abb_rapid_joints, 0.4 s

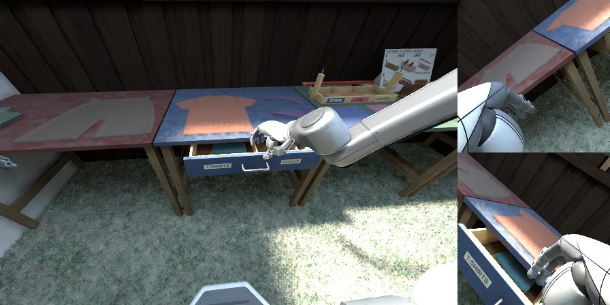R joints 128 71 -147 144 5 -42 124, 528 -152 903, 24 10 -97, 91 33 26, 48, tips 13 19 134, 25 83 135, 7 83 135, -11 83 132. L joints -21 74 53 132 85 -90 25, 398 545 960, 0 0 -100, -100 0 0, 104, tips 9 10 133, 25 -112 135, 7 -113 135, -11 -113 131. Torso joints 547. Base. Head -5 42. Camera 136 -6 1252, 74 -7 -67, -9 -100 0
T_ROB_R: MoveAbsJ [128.0,71.1,-146.8,144.0,5.3,-42.4,124.2], vmax, fine, tool0;
T_ROB_R: g_MoveTo 48.1;
T_ROB_R: Set_thumb [13.4,18.8,133.7];
T_ROB_R: Set_index [25.3,83.3,135.5];
T_ROB_R: Set_middle [6.8,82.9,135.4];
T_ROB_R: Set_ring [-11.1,83.4,131.6];
T_ROB_L: MoveAbsJ [-20.6,74.5,53.0,132.1,84.6,-90.2,25.2], vmax, fine, tool0;
T_ROB_L: g_MoveTo 103.7;
T_ROB_L: Set_thumb [8.8,9.9,133.1];
T_ROB_L: Set_index [24.9,-112.5,134.8];
T_ROB_L: Set_middle [6.5,-112.6,135.3];
T_ROB_L: Set_ring [-11.3,-113.1,131.3];
Set_torso [546.7];
Set_base [0.0,0.0,0.0];
Set_head [-5.0,42.0];

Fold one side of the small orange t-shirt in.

T_ROB_R: MoveAbsJ [127.9,71.1,-146.8,144.1,5.2,-42.6,124.3], vmax, fine, tool0;
T_ROB_R: Set_thumb [13.2,18.7,133.7];
T_ROB_L: MoveAbsJ [-20.6,74.5,53.1,132.1,84.6,-90.3,25.1], vmax, fine, tool0;
Set_torso [552.3];
Set_base [-0.1,0.1,0.0];
